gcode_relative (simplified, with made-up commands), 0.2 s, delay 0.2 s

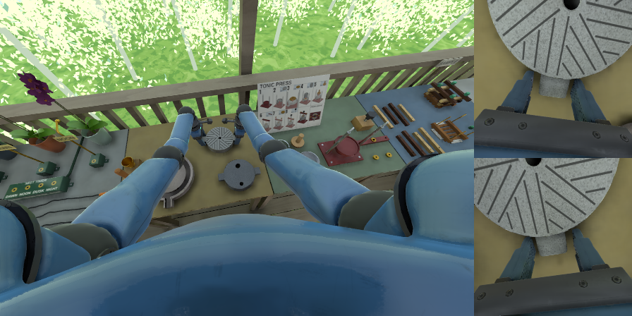R 645 -61 789, 1 18 -98, 100 -5 0, 58. L 655 141 791, -1 -17 -98, -100 6 0, 58. Base. Camera 94 -7 1597, 45 -5 -89, -11 -99 0

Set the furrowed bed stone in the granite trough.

G4 P0
